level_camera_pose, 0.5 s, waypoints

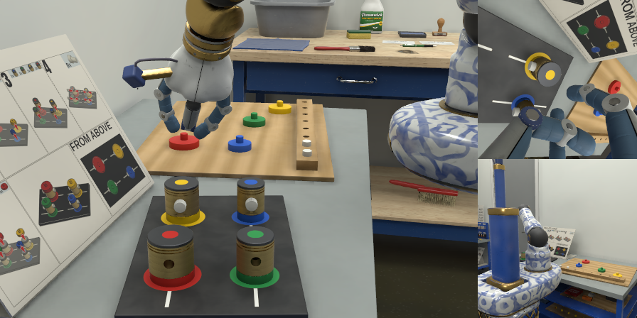R -73 239 775, -22 87 44, 7 -44 90, 31, tips 0 29 102, 18 11 147, -18 10 147. Base. Camera 399, 0 34 94, 100 0 0
R482560444478587544507456590031t500500500i500500500m500500500 B500500500

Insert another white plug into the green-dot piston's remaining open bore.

R495548463506599513476489596031
